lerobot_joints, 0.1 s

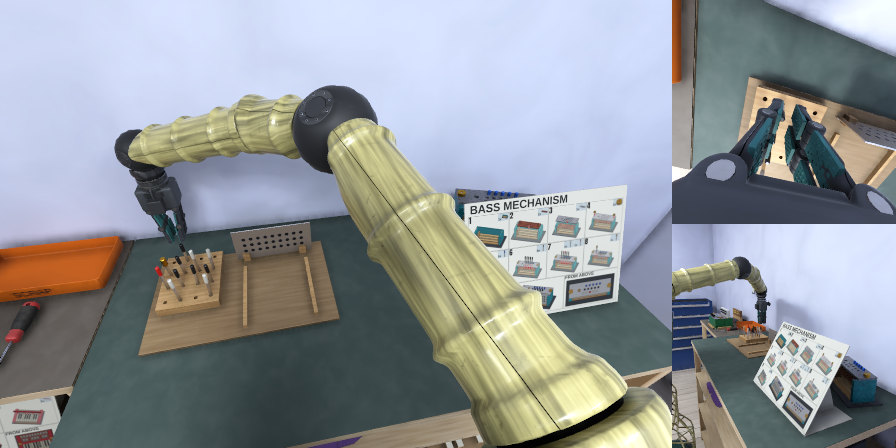R joints 106 -16 59 57 -56 -72 56, 784 349 138, 0 -1 -100, 12 -99 1, 15. Torso joints 687. Base. Head -5 41. Camera 134 -7 694, 75 -7 -65, -9 -100 0
{"j1.pos": 106.5, "j2.pos": -16.4, "j3.pos": 58.8, "j4.pos": 56.8, "j5.pos": -55.9, "j6.pos": -71.6, "j7.pos": 56.3, "grip.pos": 14, "t1.pos": 686.6, "forward.pos": 0.0, "left.pos": 0.0, "turn_left.pos": 0.0, "pan.pos": -5.2, "tilt.pos": 40.8}

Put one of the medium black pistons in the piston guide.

{"j1.pos": 106.0, "j2.pos": -16.6, "j3.pos": 58.5, "j4.pos": 56.3, "j5.pos": -55.9, "j6.pos": -71.4, "j7.pos": 56.0, "grip.pos": 14, "t1.pos": 686.6, "forward.pos": 0.0, "left.pos": 0.0, "turn_left.pos": 0.0, "pan.pos": -5.2, "tilt.pos": 40.8}
